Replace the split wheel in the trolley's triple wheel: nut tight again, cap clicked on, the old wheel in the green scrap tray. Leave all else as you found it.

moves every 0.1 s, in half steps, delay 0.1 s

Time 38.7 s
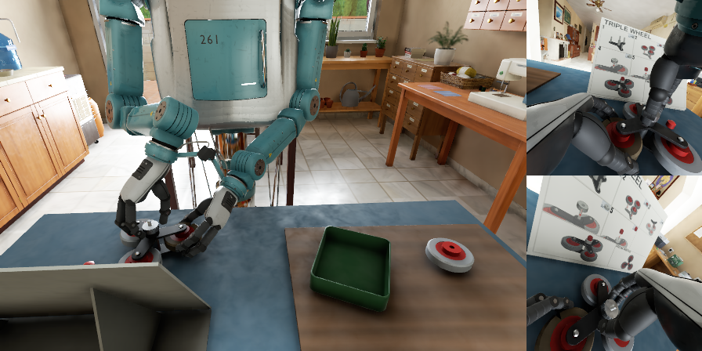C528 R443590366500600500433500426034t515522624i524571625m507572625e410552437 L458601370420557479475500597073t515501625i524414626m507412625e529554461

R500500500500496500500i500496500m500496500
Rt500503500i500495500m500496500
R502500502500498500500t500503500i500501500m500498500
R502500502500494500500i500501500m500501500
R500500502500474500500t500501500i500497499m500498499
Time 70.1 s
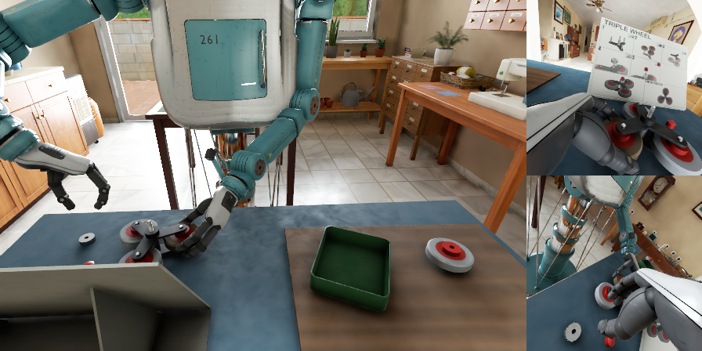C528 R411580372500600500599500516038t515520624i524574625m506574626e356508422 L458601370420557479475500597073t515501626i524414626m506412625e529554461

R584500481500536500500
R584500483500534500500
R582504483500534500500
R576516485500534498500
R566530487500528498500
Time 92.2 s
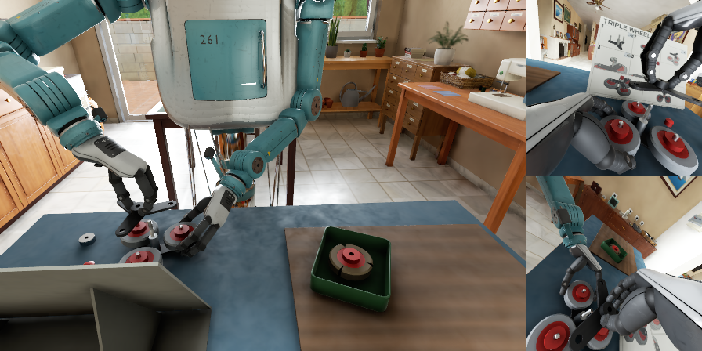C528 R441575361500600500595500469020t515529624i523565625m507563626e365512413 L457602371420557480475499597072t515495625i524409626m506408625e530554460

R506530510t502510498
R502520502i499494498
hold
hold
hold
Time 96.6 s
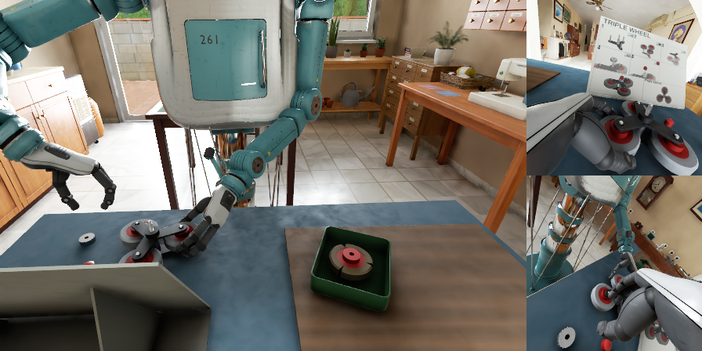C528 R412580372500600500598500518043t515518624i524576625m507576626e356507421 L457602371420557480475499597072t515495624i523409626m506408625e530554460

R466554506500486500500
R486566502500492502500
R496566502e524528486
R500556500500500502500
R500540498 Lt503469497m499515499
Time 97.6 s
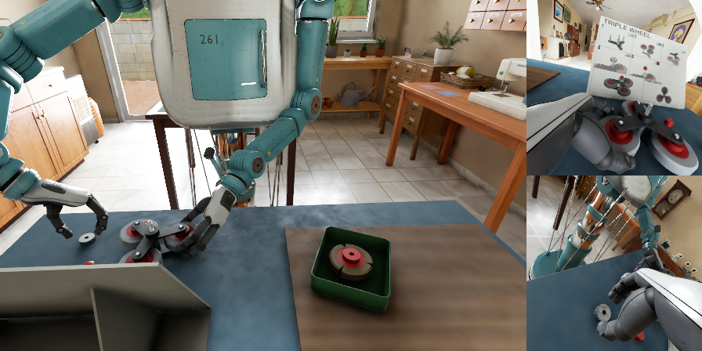C528 R401600374500600500594500534043t515518624i524576625m507576626e362515419 L457602371420557480475499597072t514495624i524409626m506408625e530554460

R500520500
R498522500m500499500
R498520500
hold
R500504500
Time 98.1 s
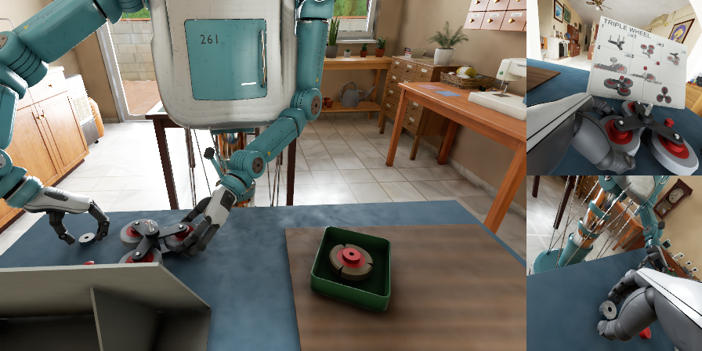C528 R401604374500600500594500534041t515519624i524575625m507575625e364518419 L457602371420557480475499597072t514495624i524409626m506408625e530554460

Lt504469496
hold
Rt500502500i500497500m500497500
Rt500504500i500495500m500495500
Rm500495500
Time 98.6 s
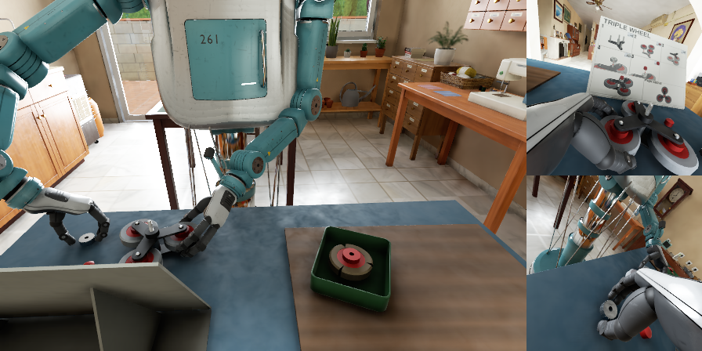C528 R401605374500600500594500534039t515520624i524574625m507573625e364518419 L457602371420557480475499597072t516495624i524409626m506408625e530554460

Rt500504500i500495500m500495500
Rt500503500i500495500m500495500
Rt500503500i500495500m500495500
Rt500503500i500495500m500495500
Rt500504500i500495500m500494500
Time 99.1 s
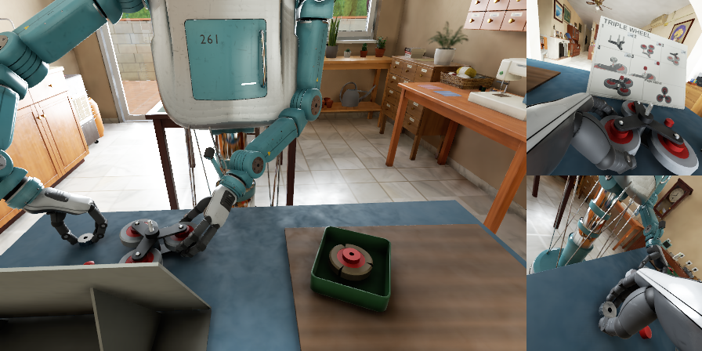C528 R401605374500600500594500534027t516524624i524566625m507566626e364518419 L457602371420557480475499597072t516495624i524409626m506408625e530554460

Rt499499500i500495500m500500499
Rt500505499i499498499m499497498
Rt501512497i499497498m499495497
Rt501515496i499496498m499494498
R502496500t501511498i500496499m500495499 Lt501469496
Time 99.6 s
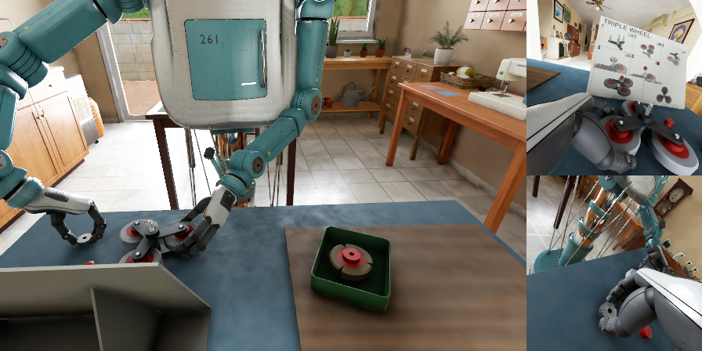C528 R401605374500600500594500534023t515525624i524564625m506564625e364518419 L457602371420557480475499597072t516495624i524409626m506408625e530554460

R502482500
R500462500i499495499m500494498
R498444500
R500430500
R502424500
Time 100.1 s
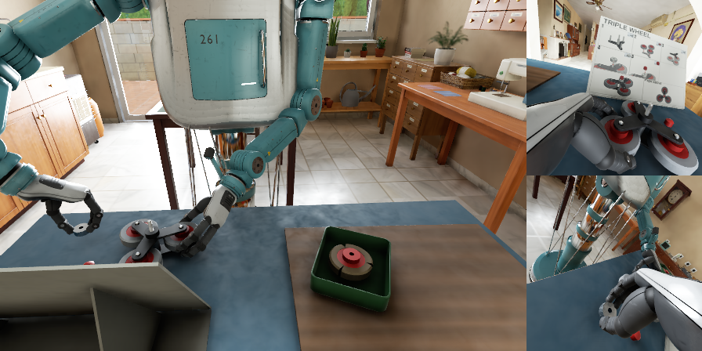C528 R401597374499600500594501534023t515526624i524564625m506564625e361514420 L457602371420557480475499597072t515495624i524409626m506408625e530554460

R506426500500496498500t501511497
R526444496502484498500t501513497i499494499m500494498e500480484
R548464490502474500500t501511497i499495498
R560482485500468500500t500510498i499495499
R562494487500466500500
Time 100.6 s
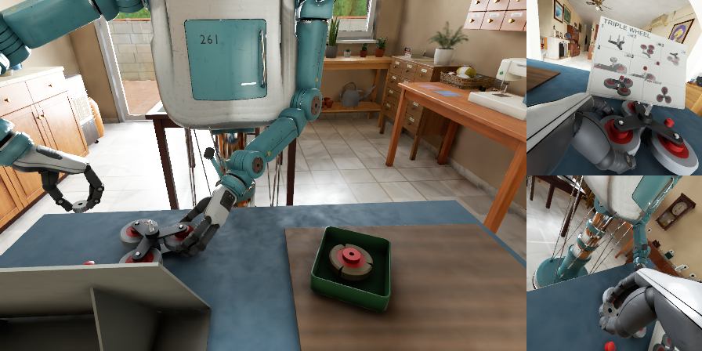C528 R406581373500600500590500543023t515526624i524564625m506564625e359508418 L457602371420557480475499597072t515495624i524409626m506408625e530554460

R562498487500466500500m500495498
R564496487500464500500
R564496487500464500500
R564498487500466500500
R564498485500466500500t501511497m500494498
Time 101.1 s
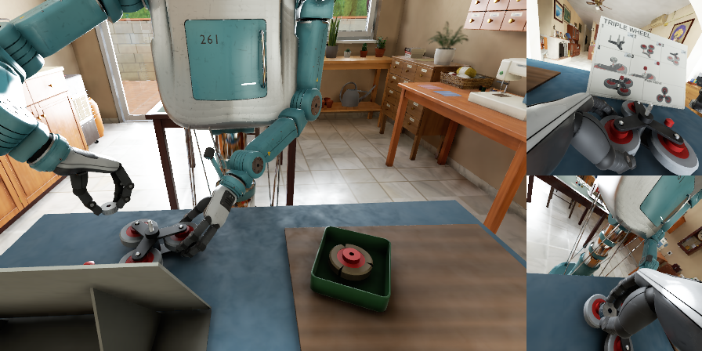C528 R425580369500600500569500572023t515525624i523563626m506564625e372513406 L457602371420557480475499597072t515495624i524409626m506408625e530554460

R564498485500464500500m500495498
R564498487500464502500
R560500487500468500500t501510498
R544510492498476500500
R526518496498486500500
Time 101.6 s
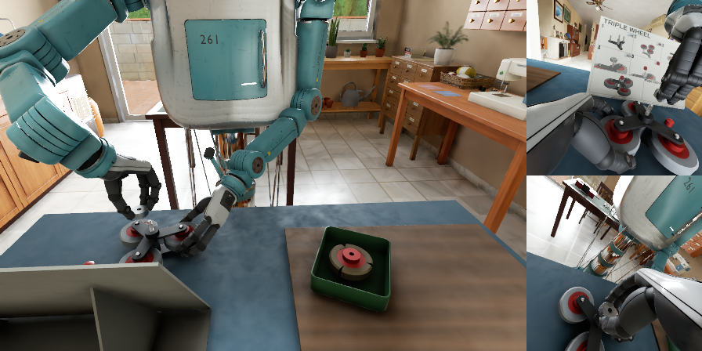C528 R441580365500600501544499590023t515526624i523564626m507564625e391515395 L457602371420557480475499597072t515495624i524409626m506408625e530554460

R510514498
hold
hold
hold
R500506502e500496498
R500512506
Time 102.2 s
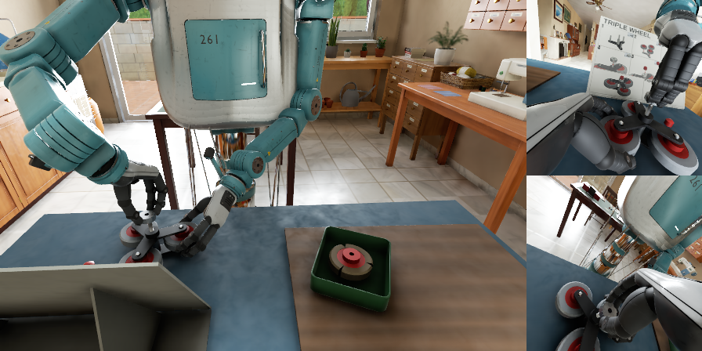C528 R443582365500600500540500592023t515526624i523564626m507564625e396516394 L457602371420557480475499597072t515495624i524409626m506408625e530554460

R500512504
R500512502
hold
hold
hold
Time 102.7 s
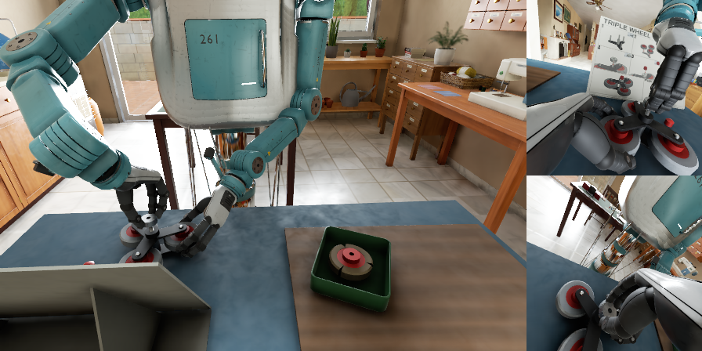C528 R443585366500600500540500592023t515526624i523564626m507564625e397516394 L457602371420557480475499597072t515495624i524409626m506408625e530554460

R500508500
R500516500
R500518500
R500514500
R500512500
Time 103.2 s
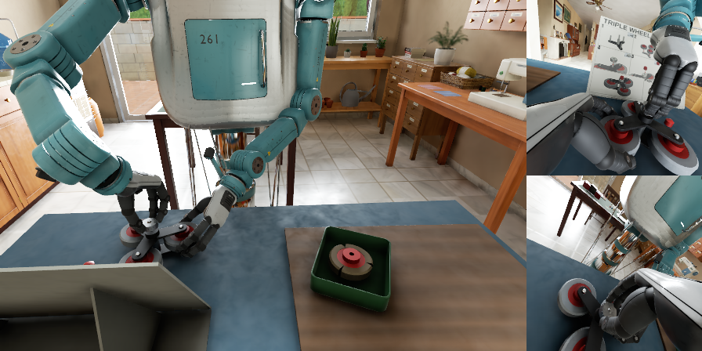C528 R443588365500600500540500592023t515526624i523564626m507564625e398517395 L457602371420557480475499597072t515495624i524409626m506408625e530554460

R500508500
R500504500
R500504500t501512497i500495498
Rt501514497i499494498m499494498
Rt501515496i499493498m499493498
R500504500500504500500
R500504500500524500500
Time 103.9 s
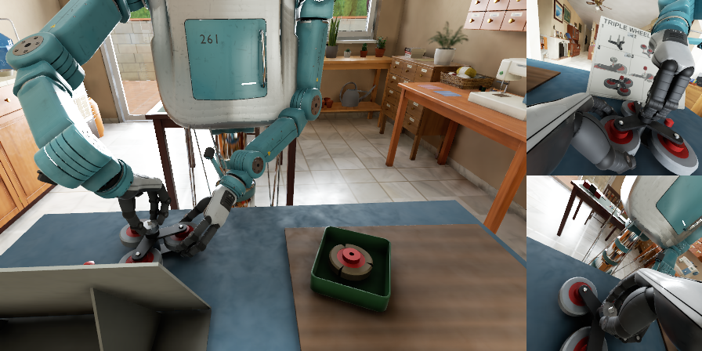C528 R443589365500600500540500591022t515526624i524563625m506564625e399518395 L457602371420557480475499597072t515495624i524409626m506408625e530554460

R500504500500550500500
R500504500500578500500
R500504500500598500500e416510545
R500504498500608500500
R500504498500610500500
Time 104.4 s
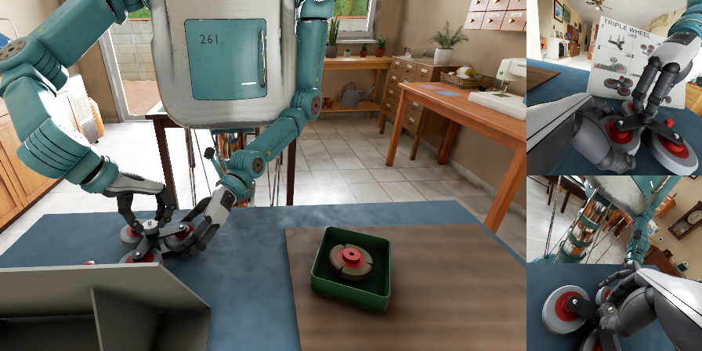C528 R444589365499600500586501551022t515526624i524563625m506564625e386520401 L457602371420557480475499597072t515495624i524409626m506407625e530554460

R498504498500604498500
R498504498500598498500
R498504498500596500500e462518554
R500504500500594498500e485552570
R500504500500598498500e511580586
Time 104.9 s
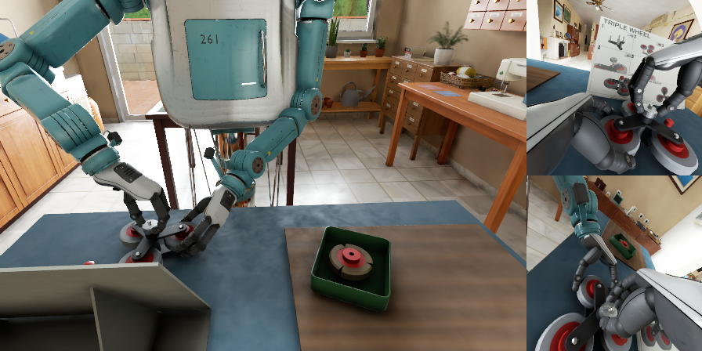C528 R444589365499600500595501470022t515526624i524563625m506564625e369521415 L457602371420557480475499597072t515495624i524409626m506407625e530554460

R498504500500604500500
R498504498500610500500e555582572
R496504498498612500500
R496504498498612500500
R496504500500612502500
